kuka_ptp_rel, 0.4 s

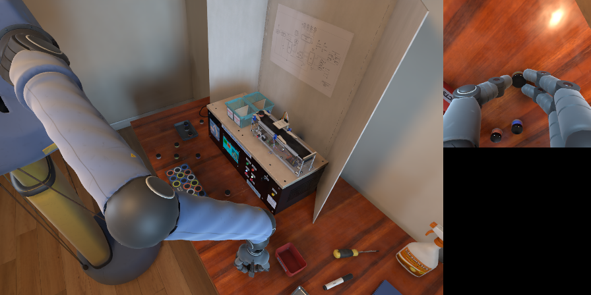R joints 48 87 -95 86 -43 0 -38, 411 -842 30, 0 0 -100, -61 79 0, 18, tips 0 -21 176, 15 20 178, -15 20 178. Torso joints 898. Base. Camera 91 -1060 1077, 43 56 -71, 80 -60 1

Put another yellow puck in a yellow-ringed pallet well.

PTP_REL {A1 0.92, A2 2.04, A3 1.40, A4 3.39, A5 -2.29, A6 -1.12, A7 0.80}
GRIP(2.9)
